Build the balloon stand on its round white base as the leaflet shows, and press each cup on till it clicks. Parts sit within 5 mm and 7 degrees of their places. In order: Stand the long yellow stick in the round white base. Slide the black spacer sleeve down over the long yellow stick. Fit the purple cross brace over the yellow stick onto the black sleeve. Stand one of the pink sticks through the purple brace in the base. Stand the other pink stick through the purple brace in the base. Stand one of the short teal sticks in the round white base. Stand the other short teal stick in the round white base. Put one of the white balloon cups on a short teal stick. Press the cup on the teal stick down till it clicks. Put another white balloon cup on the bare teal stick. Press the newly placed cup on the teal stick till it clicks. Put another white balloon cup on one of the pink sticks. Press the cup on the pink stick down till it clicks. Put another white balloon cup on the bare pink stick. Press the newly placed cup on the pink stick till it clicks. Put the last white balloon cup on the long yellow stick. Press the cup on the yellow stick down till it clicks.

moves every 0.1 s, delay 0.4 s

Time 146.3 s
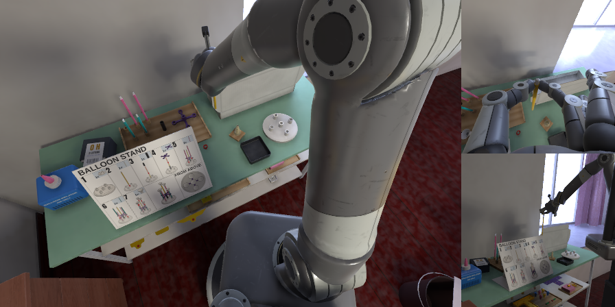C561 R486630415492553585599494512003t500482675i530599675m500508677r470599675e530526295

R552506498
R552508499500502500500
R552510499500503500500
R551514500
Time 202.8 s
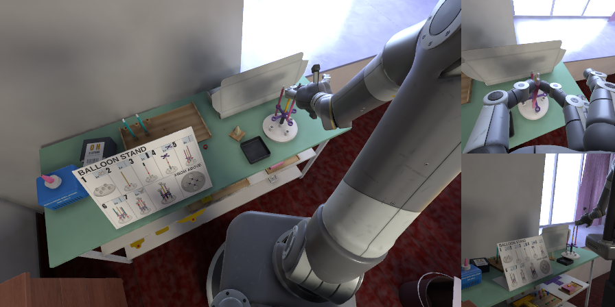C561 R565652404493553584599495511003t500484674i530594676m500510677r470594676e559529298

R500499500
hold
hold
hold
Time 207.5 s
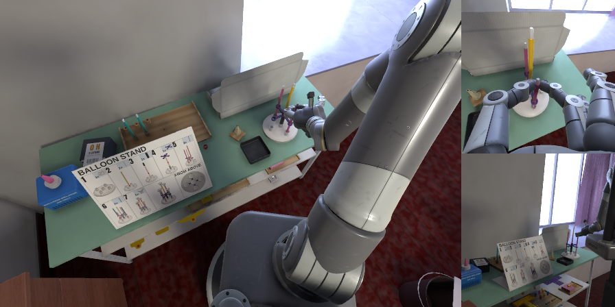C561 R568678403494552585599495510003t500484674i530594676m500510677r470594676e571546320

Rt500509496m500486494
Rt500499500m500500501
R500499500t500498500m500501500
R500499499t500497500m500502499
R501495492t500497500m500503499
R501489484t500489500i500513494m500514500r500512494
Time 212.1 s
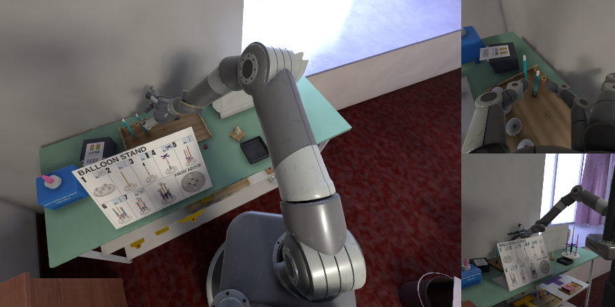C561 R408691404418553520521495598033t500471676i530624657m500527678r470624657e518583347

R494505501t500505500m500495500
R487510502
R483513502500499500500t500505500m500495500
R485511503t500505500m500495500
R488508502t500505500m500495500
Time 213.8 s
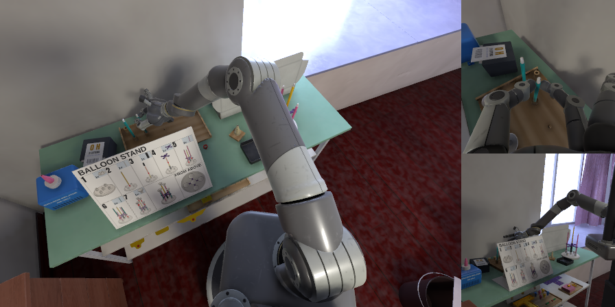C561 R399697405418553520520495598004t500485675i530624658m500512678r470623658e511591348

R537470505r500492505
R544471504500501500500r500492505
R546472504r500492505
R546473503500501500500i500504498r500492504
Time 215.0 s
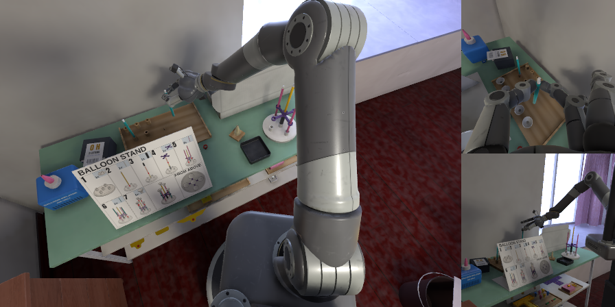C561 R440662408419553525526494596003t500486675i530608670m500512677r470596675e538555335

R552492515499501500500i500498501
R551493517499501500500i500499500
R551495518500502500500
R550496518i500498501
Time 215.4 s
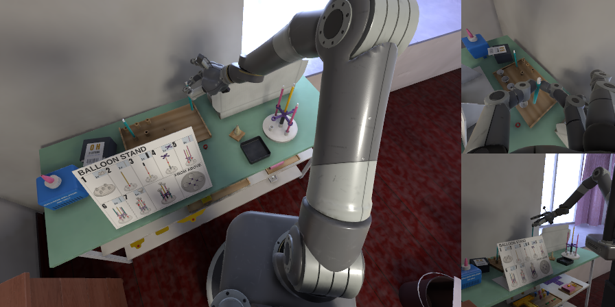C561 R463654410420553527528494596003t500486675i530604672m500512677r470594676e548548328

R550496519500501500500i500496502
R550496520500501500500
R550497519500502500500
R550498519
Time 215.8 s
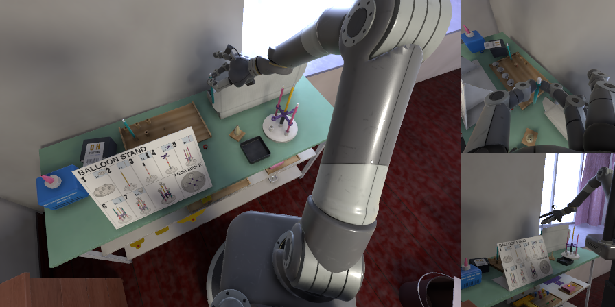C561 R485651417420553529531495595003t500486675i530601674m500512677r470594676e555547326

R550498518500501501500
R551499518500502501500
R552500517500502500500
R551500515500502500500e523517505
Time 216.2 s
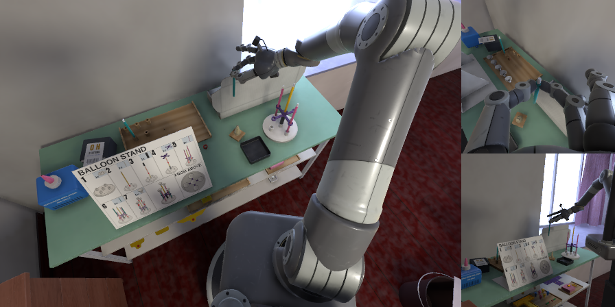C561 R507649426421553530533495594003t500486675i530598675m500512677r470594676e563550327

R551502514500502500500e524519504
R552504511500502500500
R552506507500502500500
R551509499501503500500
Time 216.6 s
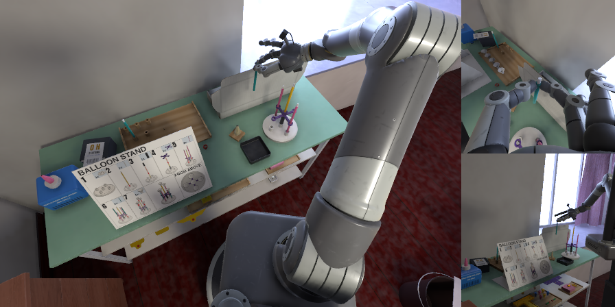C561 R530649433421553532534495594003t500486675i530597676m500512677r470594676e571557330

R549513491501503500500
R543517481500503500500
R535522473500503500500
R522524471
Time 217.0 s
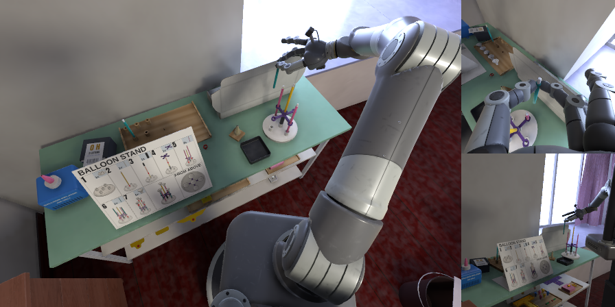C561 R553650438422553534537495593003t500486675i530597676m500512677r470594676e581566332

R513523474500501500500
R505519484
R502514491
R500507496
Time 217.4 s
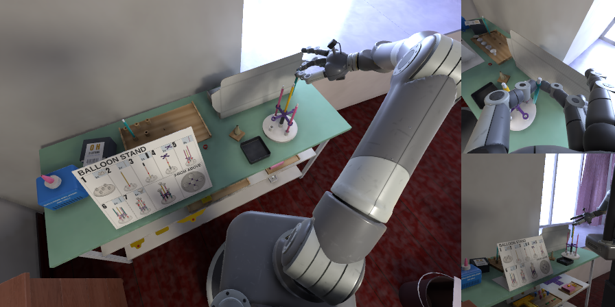C561 R572658431424553538541495591003t500486675i530597676m500512677r470594676e589569329

R500502499
hold
hold
hold
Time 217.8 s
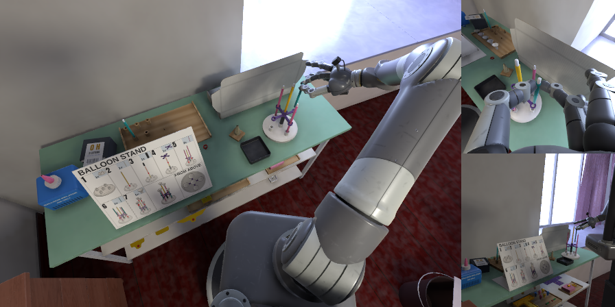C561 R576666423424553539542494590003t500486675i530597676m500512677r470594676e593569327

R500501500
R501503499e504502498
R501505499
R502505499
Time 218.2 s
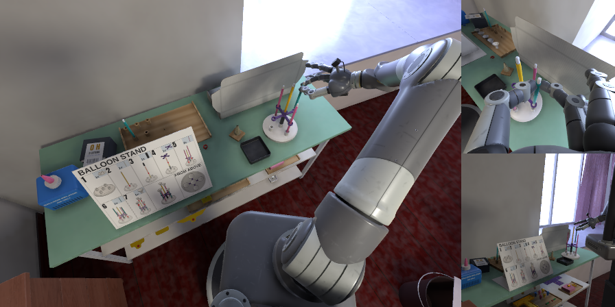C561 R576667423424553538542495591003t500486675i530597676m500512677r470594676e593569327

R500505500
R500506500
R500506500
R500505500
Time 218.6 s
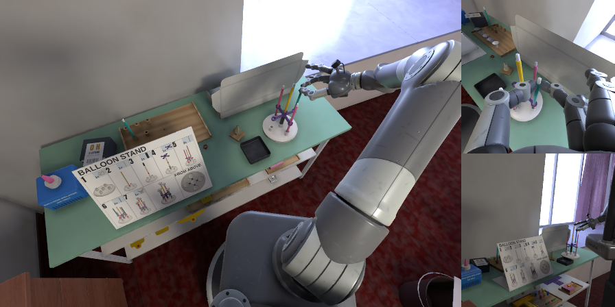C561 R576668422424553538542495591003t500486675i530597676m500512677r470594676e594570327

R500505500
hold
hold
hold
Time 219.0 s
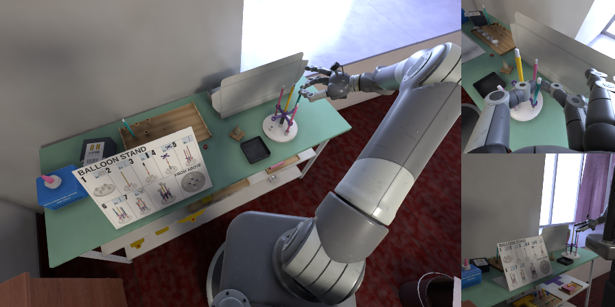C561 R576671422424553538542495591003t500486675i530597676m500512677r470594676e594571328

hold
R499508500
R499517499
R499523499
R500524500
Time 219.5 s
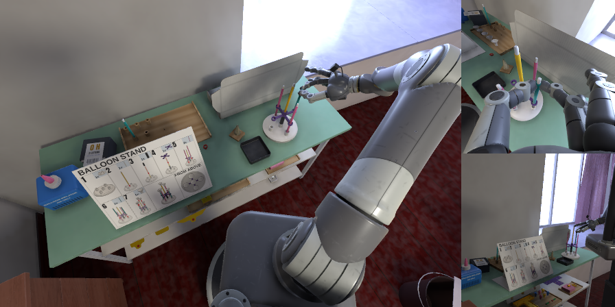C561 R576672422424553538542495591003t500486675i530597676m500512677r470594676e594572328

R500522500
R500519500
R500511500
hold
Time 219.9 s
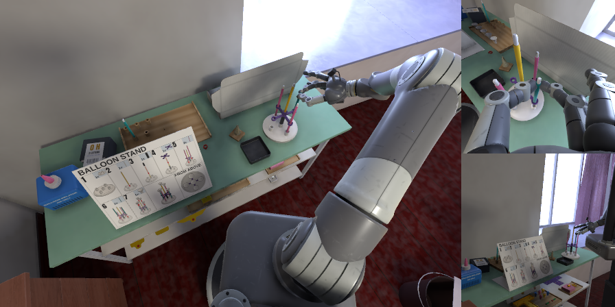C561 R576678422424553538542495591003t500486675i530597676m500512677r470594676e595576330

hold
hold
R500501500501500500500
R500502500
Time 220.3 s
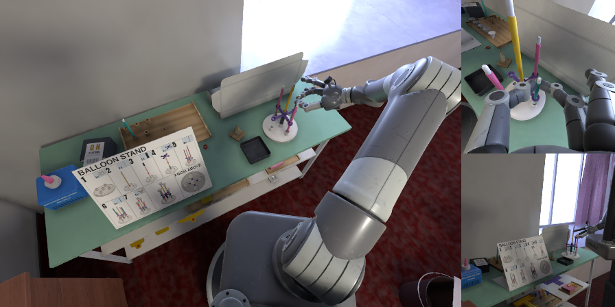C561 R576686422424553538542495591003t500486675i530597676m500512677r470594676e596582332

R500503500
R500504500
R500506500
R500506500
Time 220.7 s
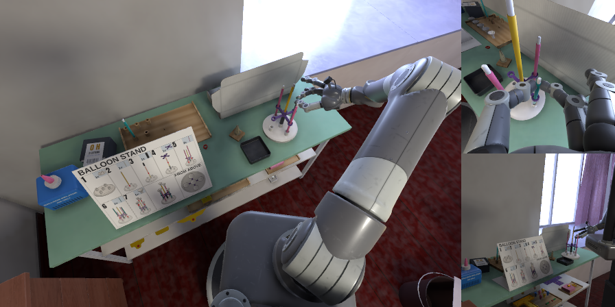C561 R576686422424553538542494591003t500486675i530597676m500512677r470594676e596582332

R500505500
R500505500
R500506499
R500506499
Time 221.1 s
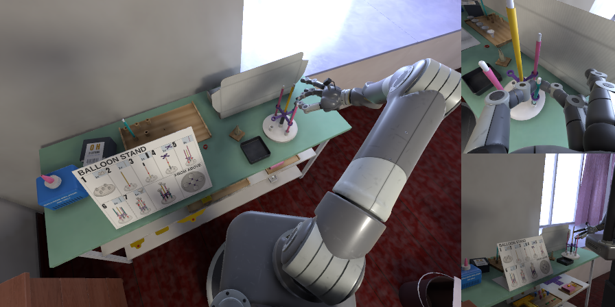C561 R576688422424553539542494591003t500486675i530597676m500512677r470594676e596583332

R500505500
R500505500
R500505500
R500504500
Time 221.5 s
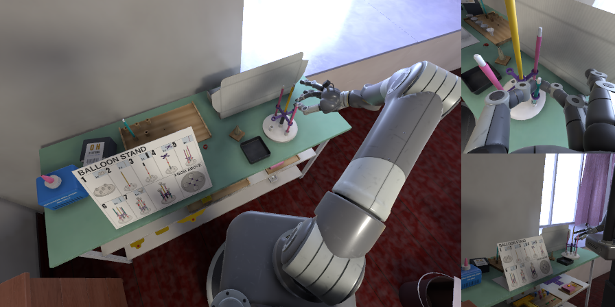C561 R576691422424553539542494591003t500486675i530597676m500512677r470594676e597585333

hold
hold
hold
R500499500t500515493i500499500m500475487
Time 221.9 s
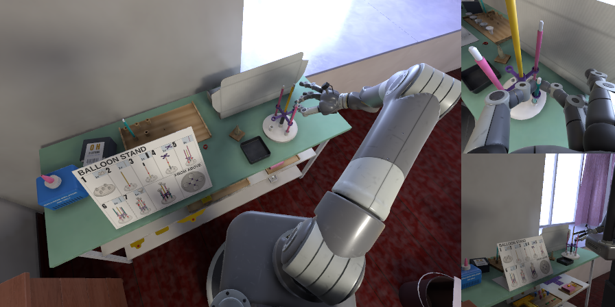C561 R576693422424553539542494591003t500486675i530597676m500512677r470594676e597587333

R500498500t500503499i500499500m500495498
Rt500499500i500501500m500501500
R501499500t500498500i500501500m500502500
R507494497t500497500m500502500
R514487493t500494500i500505497m500506500r500506498
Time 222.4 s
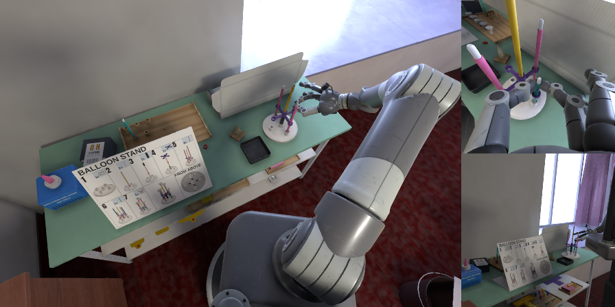C561 R576693422424553539542494591003t500486675i530596676m500512677r470594676e597587333

R515476492t500487500i500515491m500512500r500515492
R511466493500499500500t500490500i500516490r500517491
R503456494500497500500i500516489r500516490e498472487
R496451495500496500500i500513490r500515489e495469486
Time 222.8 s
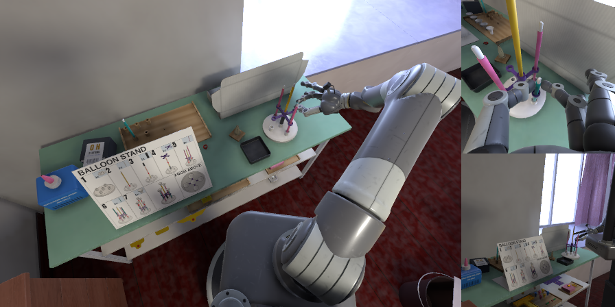C561 R578691421424553539542494591010t500482675i530598676m500515678r470594676e597586333

R488449495500496500500i500510492r500512491e490467487
R482451494499496500500t500499501
R474455493499496500500r500504497
R467461492500496501500i500502499
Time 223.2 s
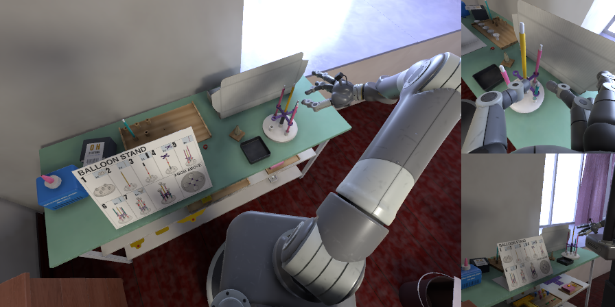C561 R581675418424553537540493591031t500472675i530616664m500527678r470614665e598576328

R460469490500496501500
R455477489500496500500
R451485488500497500500r500501499
R450492487500497501500i500501499
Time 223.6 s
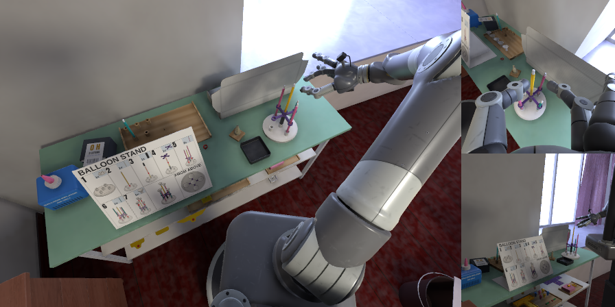C561 R572655415422554533535494593033t500471676i530624658m500527678r470625657e591561322

R449498487
R449501488500498500500e483487494
R449504488
R449506487499499500500
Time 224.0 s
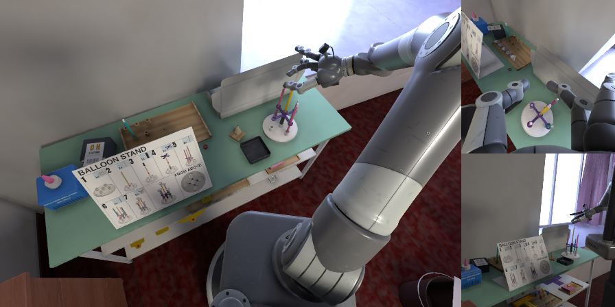C561 R552646410421553530531493595033t500471676i530624658m500527678r470624658e581549317

R450507488499499500500
R449509489500499500500
R450510489500499500500
R450511489500499500500
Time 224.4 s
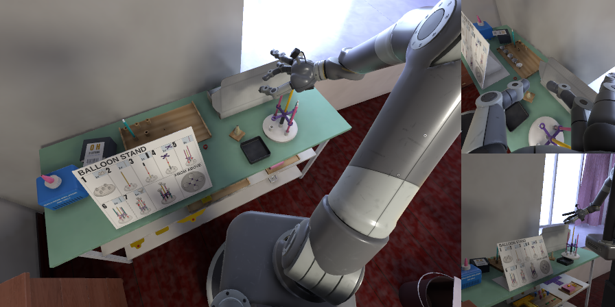C561 R529647405420553528529494596033t500471676i530623658m500527678r470623658e573543315

R450511490
R449512491500499500500
R449512491
R450511493500499500500
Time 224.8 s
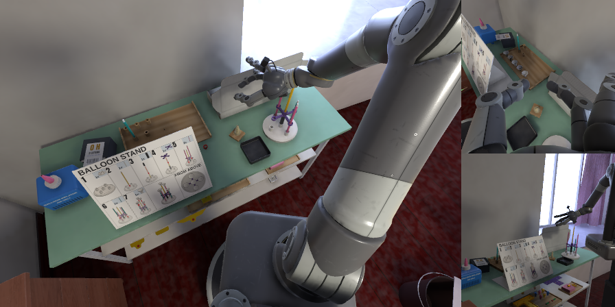C561 R507651400419553526527494596033t500471676i530623658m500527678r470623658e565540315

R449510495
R449510496500499500500
R449510499
R449509502500499500500
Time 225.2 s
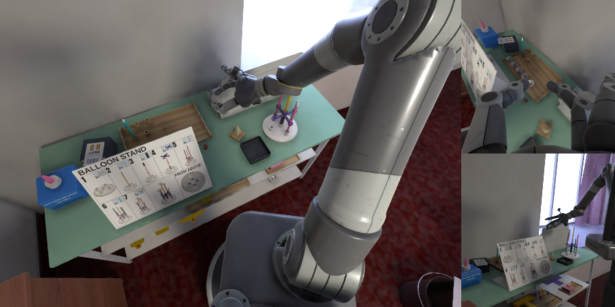C561 R484656396419553525526495596033t500471676i530623658m500527678r470623658e558541319

R449510504500498500500
R449511506501498499500
R450514506501498500500
R451517505500498500500
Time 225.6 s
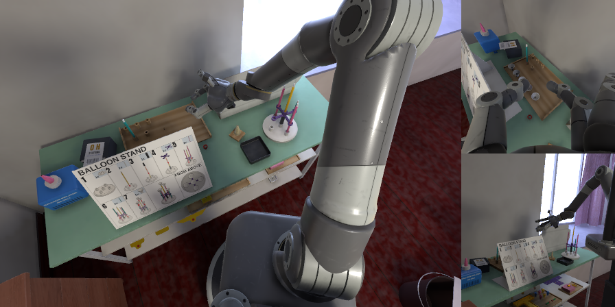C561 R461661395418553523524495597033t500471676i530623658m500527678r470623658e550546325

R452520505500499500500
R453521504501499500500
R454523502
R454524502500499500500
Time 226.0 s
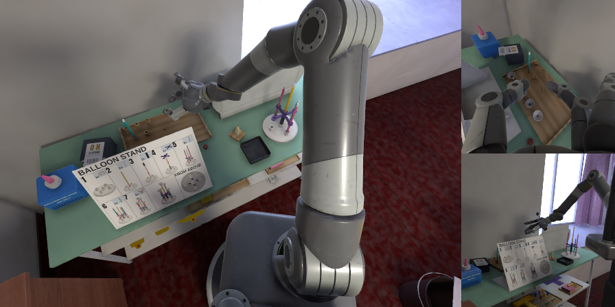C561 R439667397418553520520495598033t500471676i530623658m500527678r470623658e540554334

R455525501
R458525501
R464523501501500500500
R471519502
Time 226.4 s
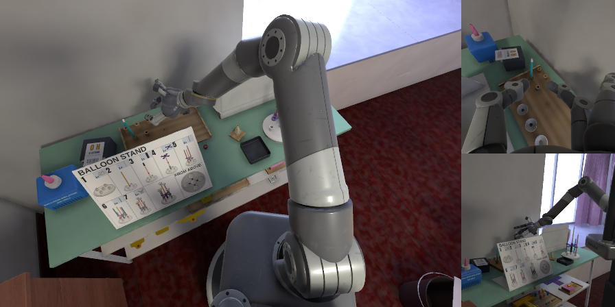C561 R418677398417553518518495598033t500471676i530623658m500527678r470623658e528566341

R480514502
R488509502
R494504502
R499501501500500500500
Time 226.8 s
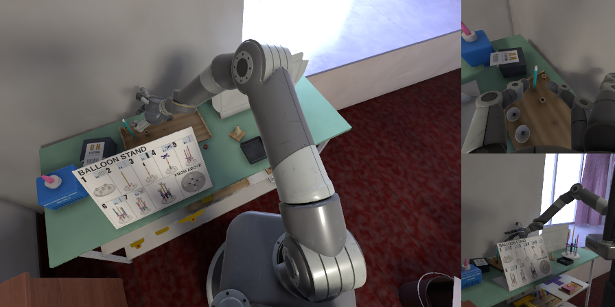C561 R400687397417554516516495599033t500471676i530623658m500527678r470623658e515579345

hold
hold
hold
R493504501500500501500t500505500m500496500
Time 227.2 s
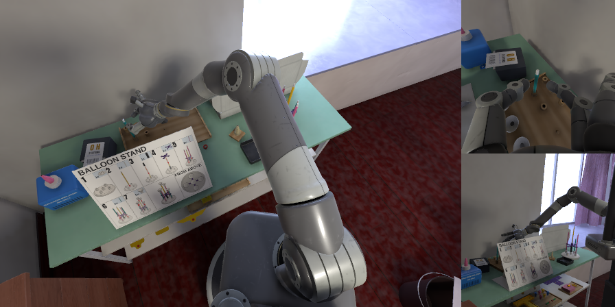C561 R395691398417554517516495599033t500471676i530623658m500527678r470623658e510585345

R486509501
R483511501t500506500m500496500
R484510502t500505500m500496500
R488508502501500501500t500505500m500496500
R491506501t500505500m500496500
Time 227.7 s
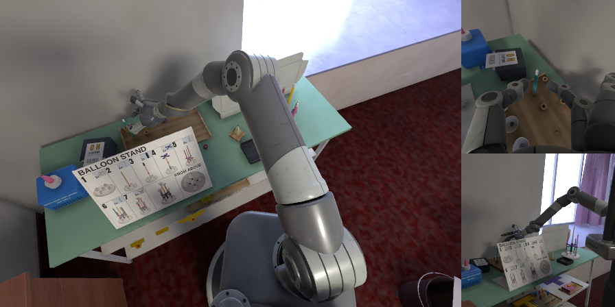C561 R394691398417553516516495599031t500472676i530623658m500526678r470623658e509586346

R495503501500500500500t500505500m500496500
Rt500505500m500496500
Rt500505500m500496500
Rt500505500m500495500
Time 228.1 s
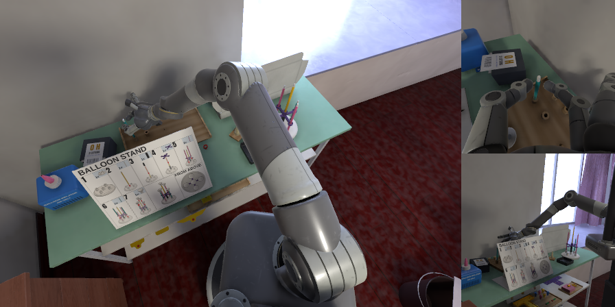C561 R387696399417553516516495599019t500478676i530623658m500521678r470623658e504593345

Rt500505500m500495500
R500497500t500505498i500501499m500493497r500501499
R500489500t500515493i500498502m500477489r500498502
R502479500t500524487i500494505m500464479r500494505
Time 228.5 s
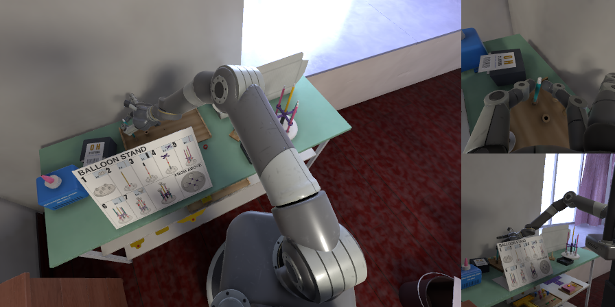C561 R386697399417553516516495599009t500484676i530623658m500516678r470623658e503594345

R507474500500502500500t500526485i500491507m500461476r500491507
R513473500500505500500t500526485i500491507m500460476r500491507
R519477501500508500500t500525486i500494504r500494504
R523482500500510500500i500498502
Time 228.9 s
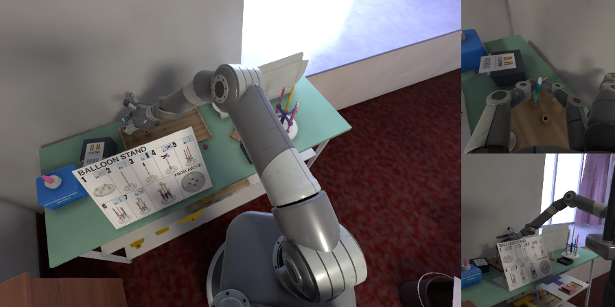C561 R386695399416553516516495599004t500487676i530622659m500514678r470622659e503593345

R524485500500510500500r500499500e503470487
R526486500500511500500e490465478
R530485501500513501500i500499501e484462471
R535483502501515501500i500496502r500505497e487464471
